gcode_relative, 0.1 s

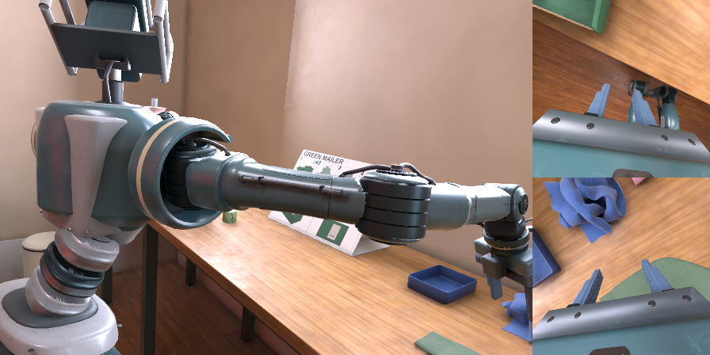R 490 -635 893, 32 -19 -93, -51 -86 0, 69. L 353 291 928, 0 0 -100, -1 -100 0, 40. Base. Camera -347 -734 1226, 74 65 -19, 67 -74 8

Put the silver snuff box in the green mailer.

M100 (base) -2.9 -17.1 -0.1
